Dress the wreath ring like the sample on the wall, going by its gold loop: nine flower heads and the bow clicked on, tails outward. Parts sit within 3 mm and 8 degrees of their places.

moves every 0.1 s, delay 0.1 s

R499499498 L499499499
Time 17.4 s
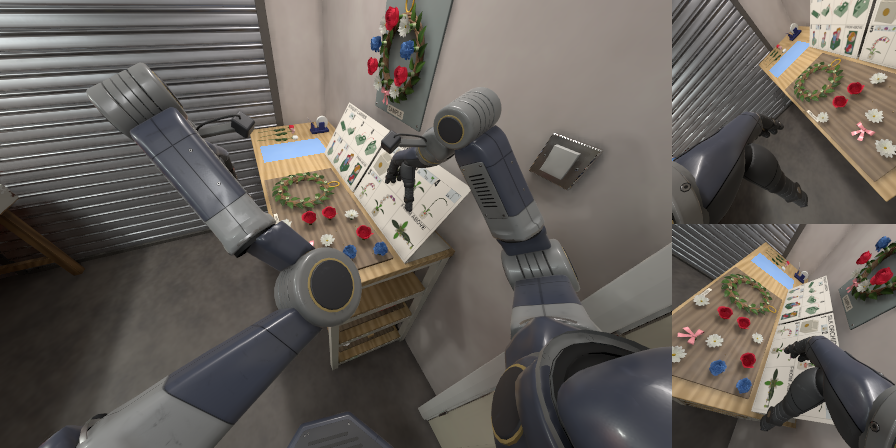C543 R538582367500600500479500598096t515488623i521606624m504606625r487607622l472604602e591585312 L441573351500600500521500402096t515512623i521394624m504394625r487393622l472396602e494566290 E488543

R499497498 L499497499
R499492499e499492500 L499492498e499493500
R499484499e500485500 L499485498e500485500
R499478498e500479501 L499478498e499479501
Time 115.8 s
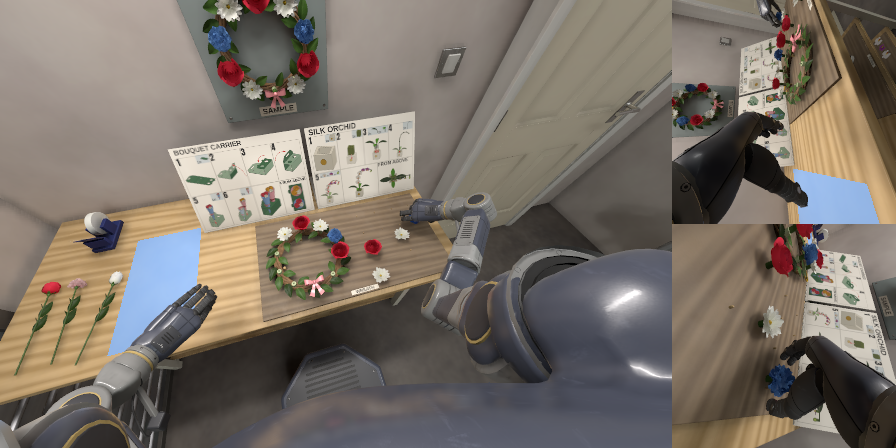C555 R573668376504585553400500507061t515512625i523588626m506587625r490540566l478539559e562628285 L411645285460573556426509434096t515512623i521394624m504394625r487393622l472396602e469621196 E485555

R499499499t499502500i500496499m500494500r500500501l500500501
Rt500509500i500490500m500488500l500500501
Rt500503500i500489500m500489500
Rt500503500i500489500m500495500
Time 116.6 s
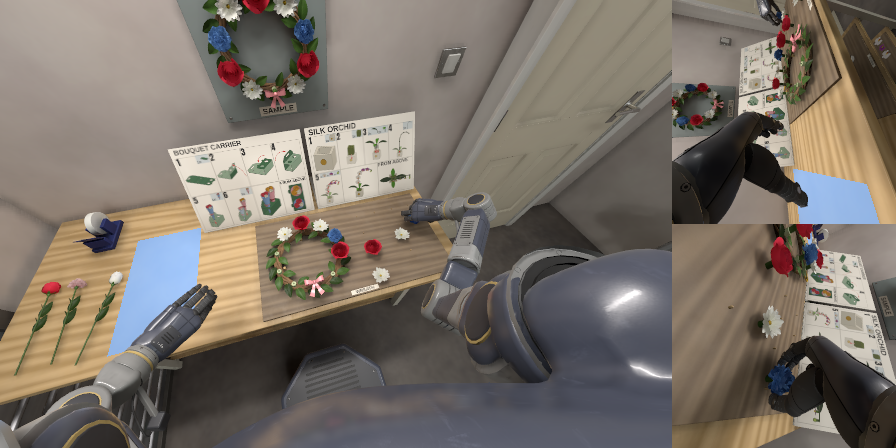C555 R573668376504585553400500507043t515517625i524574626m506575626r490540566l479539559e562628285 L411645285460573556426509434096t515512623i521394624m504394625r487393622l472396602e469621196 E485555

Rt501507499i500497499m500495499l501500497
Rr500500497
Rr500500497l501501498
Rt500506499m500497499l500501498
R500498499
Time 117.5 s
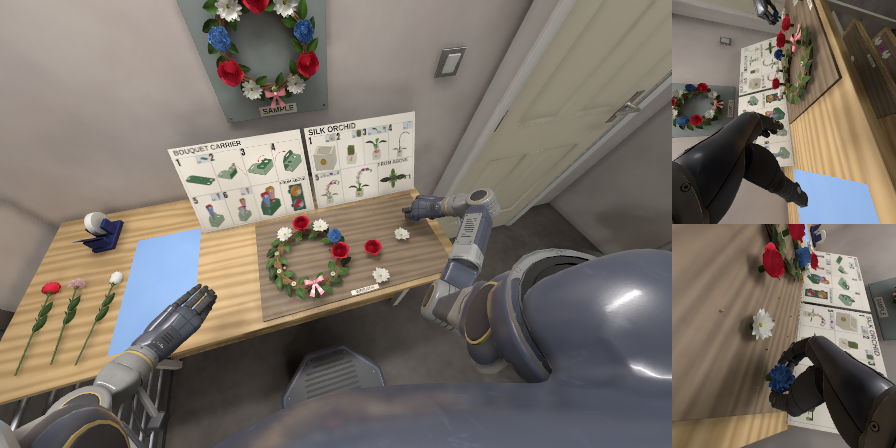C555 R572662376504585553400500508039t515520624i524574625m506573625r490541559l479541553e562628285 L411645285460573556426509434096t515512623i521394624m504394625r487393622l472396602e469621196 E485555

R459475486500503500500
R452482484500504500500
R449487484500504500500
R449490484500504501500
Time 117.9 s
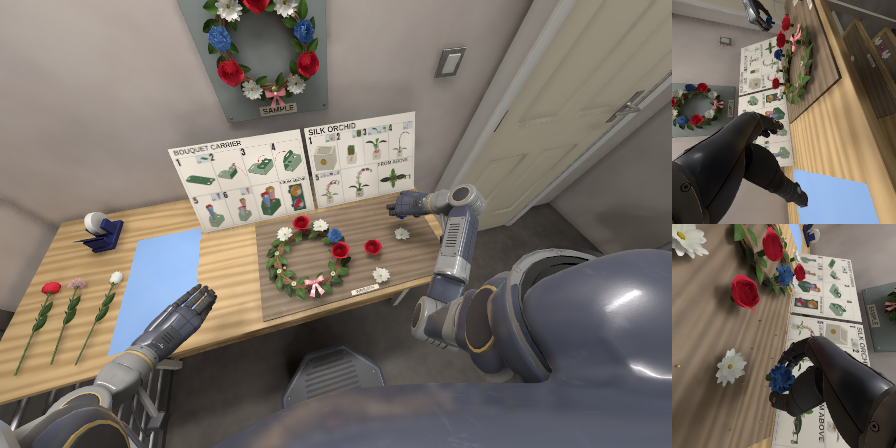C555 R554653370507585552401501513038t515520624i524573625m506573625r490541559l479541553e555632277 L411645285460573556426509434096t515512623i521394624m504394625r487393622l472396602e469621196 E485555

R450492484500504501500
R449492484501504500500
R449492483501504500500
R449492483500504500500
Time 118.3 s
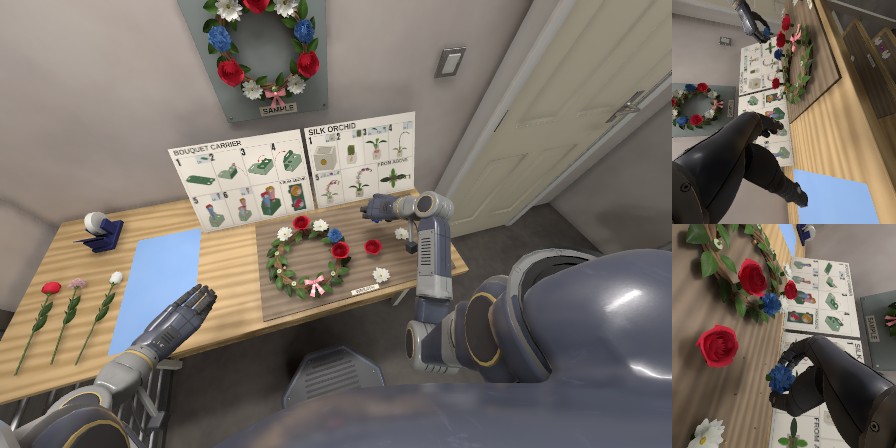C555 R529649362511585552402500520038t515520624i524573625m506572625r490541559l479541553e550634264 L411645285460573555426509434096t515512623i521394624m504394625r487393622l472396602e469621196 E485555

R449492483500504501500
R449492483500504501500
R450492484500504500500
R450492484500504500500
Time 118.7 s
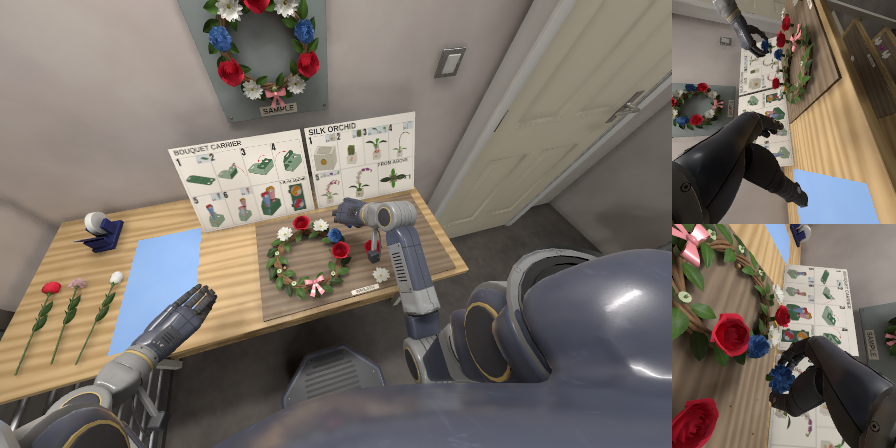C555 R506646355514585551403500526038t515520624i524573625m506572625r490541559l479541553e550634262 L411645285460573556426509434096t515512623i521394624m504394625r487393622l472396602e469622196 E485555

R449492484500504501500
R449492483500504501500
R449492483500504501500
R449493483500504500500
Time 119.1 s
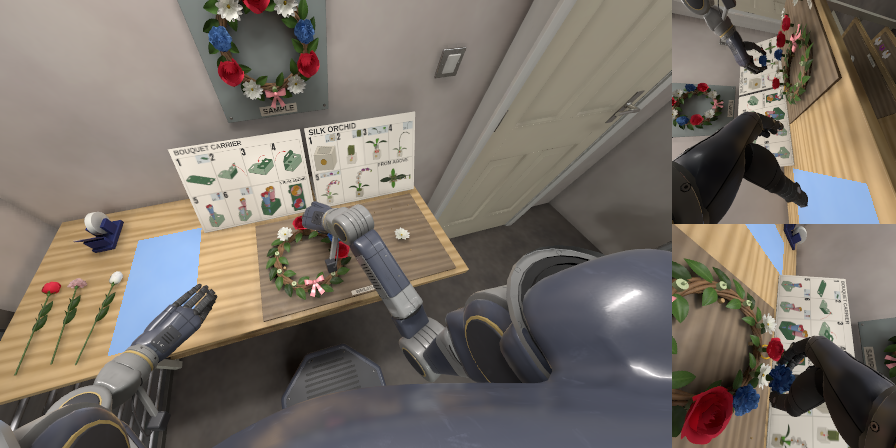C555 R484642348517585550405500532038t515520624i524573625m506572625r490541559l479541553e548634268 L411645285460573556426509434096t515512623i521394624m504394625r487393622l472396602e469621196 E485555

R450495484500504500500
R450498484500504501500
R451505484500504501500
R455513484500504501500
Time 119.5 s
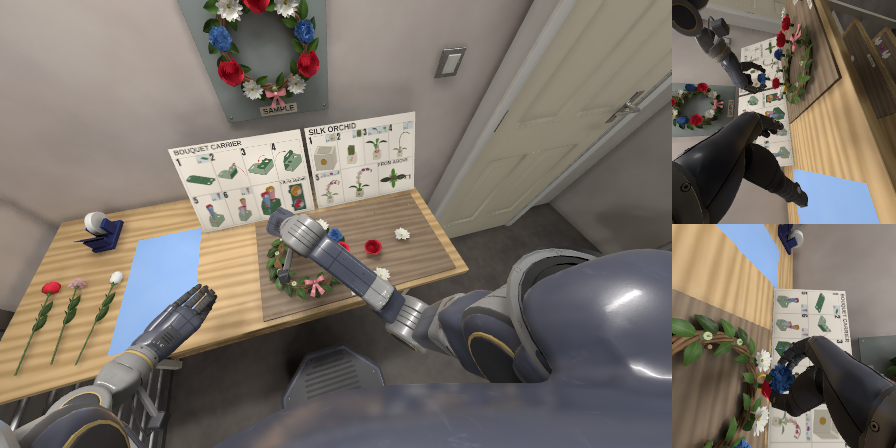C555 R462642341520585549407500537038t515520624i524573625m506572625r490541559l479541553e540631280 L411645285460573556426509434096t515512623i521394624m504394625r487393622l472396602e470621196 E485555

R467522488500503500500
R479527492500502500500
R490525496
R498519498
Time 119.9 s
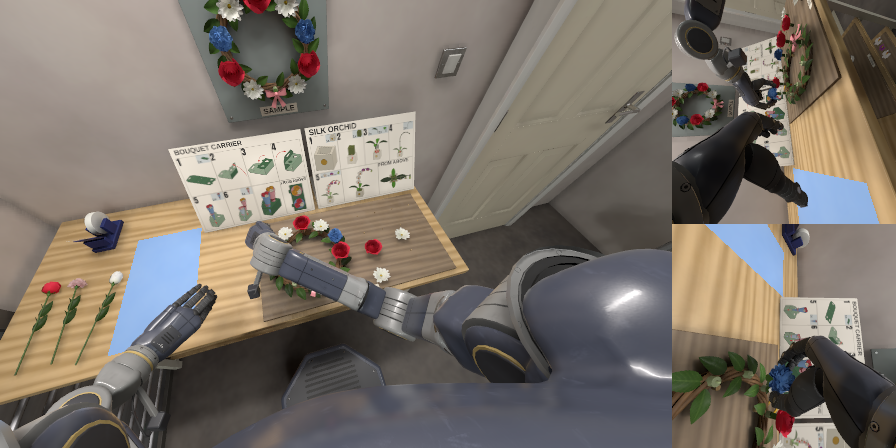C555 R451653338522585548409501541038t515520624i524573625m506573625r490541559l479541553e535630282 L412645285460573556426509434096t515512623i521394624m504394625r487393622l472396602e470621196 E485555

R501511498500500501500
hold
hold
hold
R501499500
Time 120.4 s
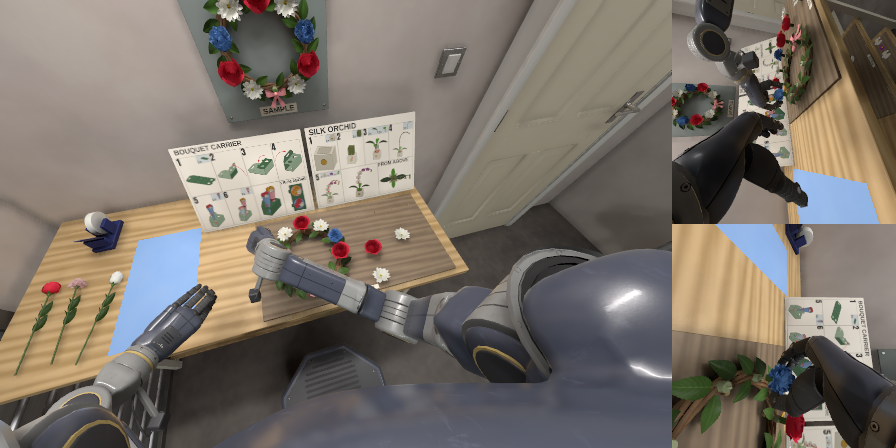C555 R451656337522585548409500541040t515519624i524574625m506573625r490541559l479541553e536630281 L412645285460573556426509434096t515512623i521394624m504394625r487393622l472396602e470621196 E485555

hold
R502499501
hold
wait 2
R502502499
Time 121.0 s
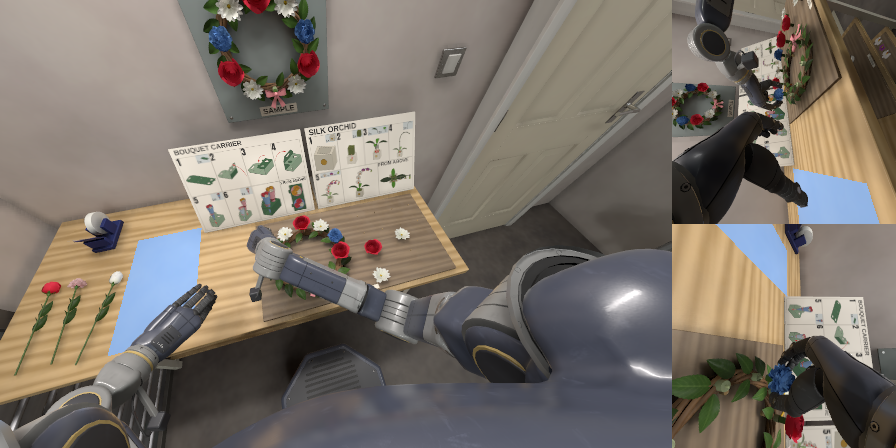C555 R451656338521585548409500541040t515518624i524574625m506573625r490541559l479541553e536630281 L411645285460573556426509434096t515512623i521394624m504394625r487393622l472396602e470621196 E485555

R502505499
hold
hold
hold
